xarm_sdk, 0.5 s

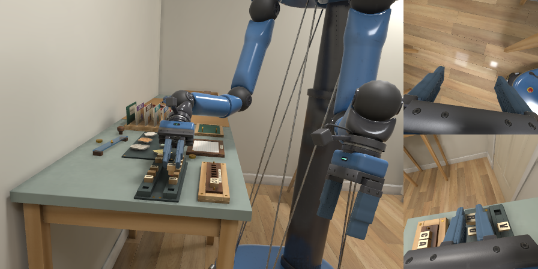R 590 88 88, 44 70 -57, 85 -53 0, 21. L 429 460 86, 31 9 -95, -45 -87 -23, 94. Base. Camera 896 736 348, -50 -83 -25, -86 50 7
right.set_servo_cartesian([590.0, 87.8, 87.7, 180.0, -55.2, 57.9])
right.set_gripper_position(188)
left.set_servo_cartesian([429.0, 460.4, 85.7, -166.5, -13.4, -30.5])
left.set_gripper_position(850)
base.move(0.0, 0.0, 0.0)

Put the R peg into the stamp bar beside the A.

right.set_servo_cartesian([486.9, 105.6, 84.6, 180.2, -55.4, 57.9])
right.set_gripper_position(0)
left.set_servo_cartesian([429.3, 460.2, 85.6, -166.4, -13.4, -30.5])
